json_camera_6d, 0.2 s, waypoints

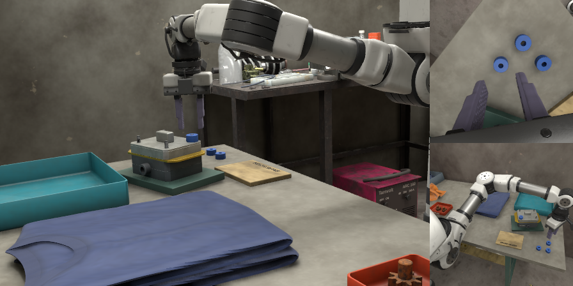R -57 -46 1336, 6 97 22, 99 -3 -14, 36. Base. Camera 328, -6 -97 -22
{"arm": {"position": [-0.057, -0.046, 1.336], "rotation": [0.131, -0.227, 0.965, 0.990, -0.026, -0.141], "gripper": 0.036}, "base": [0.000, 0.000, 0.000]}

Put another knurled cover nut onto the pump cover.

{"arm": {"position": [-0.055, -0.015, 1.344], "rotation": [-0.164, -0.217, 0.962, 0.985, -0.086, 0.149], "gripper": 0.036}, "base": [0.000, 0.000, 0.000]}
